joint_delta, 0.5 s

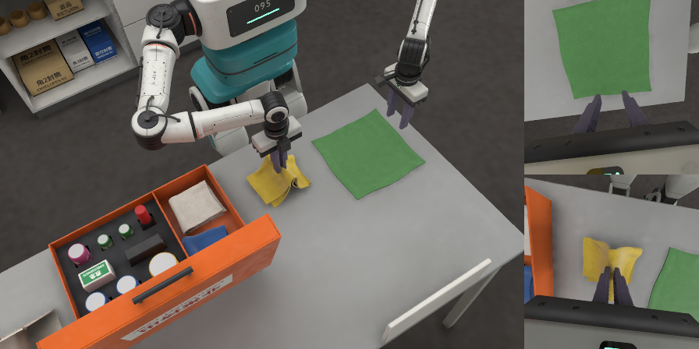R joints 79 36 -90 112 -101 87 75, 403 -123 81, 1 0 -100, -1 100 0, 9. L joints 97 51 -109 103 92 -76 -39, 459 254 98, 0 0 -100, -100 0 0, 48. Torso joints 343. Base. Camera 1114 -496 1253, -51 22 -83, 51 86 -8

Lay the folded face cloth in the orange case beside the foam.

R563504552482580565475497 B500500500
